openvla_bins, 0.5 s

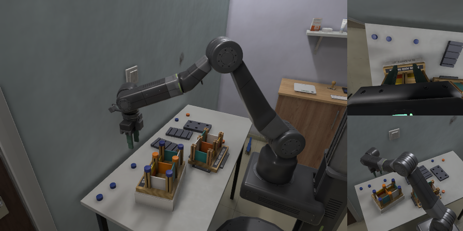R -170 115 921, 0 88 48, 31 -46 83, 41. Base. Camera 747, 1 -88 -47

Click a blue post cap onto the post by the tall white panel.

62 189 123 127 118 122 94 128 128 128
